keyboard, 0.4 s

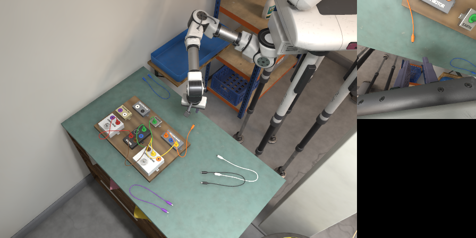R 97 1206 828, 3 98 19, -98 -1 18, 28. Base. Camera 1385, 2 84 54, 100 -2 0

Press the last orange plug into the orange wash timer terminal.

> d11 f92 w2 i3 e5 l1
